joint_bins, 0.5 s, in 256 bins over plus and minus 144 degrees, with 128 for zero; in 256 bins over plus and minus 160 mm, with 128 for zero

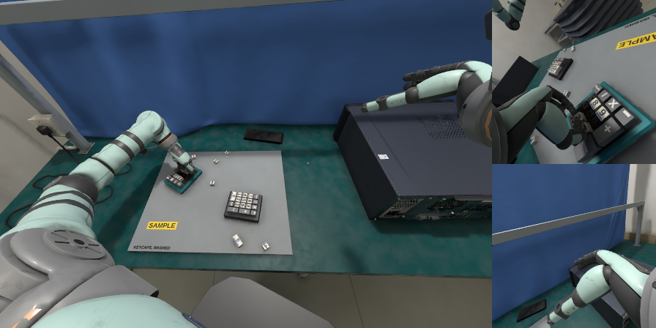R joints 73 27 -20 137 103 -164 -172, 450 -38 440, 44 70 -56, 86 -51 4, 81, tips 13 -10 103, 18 89 104, 3 90 105. L joints 23 62 -10 73 134 -112 -62, 418 452 45, 0 4 -100, 7 100 4, 5, tips 15 -26 91, 15 -50 92, 6 -37 54. Torso joints 225. Base. Camera 143 37 594, 55 31 -77, 43 -90 -6

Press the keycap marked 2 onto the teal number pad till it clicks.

128 128 128 128 128 128 128 255 128 128 128 128 128 128 128 128 128 128 129 128 130 129 128 130 26 128 129 128 127 124 128 128 128 132 128 128 128 128
